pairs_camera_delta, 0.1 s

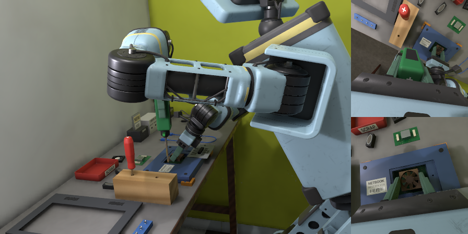R 3 143 1251, -49 75 44, 34 -30 89, 49. L -37 -16 1020, 9 96 26, 10 -27 96, 42. Base. Camera 520, -9 -96 -27

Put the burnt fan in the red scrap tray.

R: position x=-6 y=-27 z=-8 grip=-10 | L: position x=+0 y=-1 z=+0 grip=-10
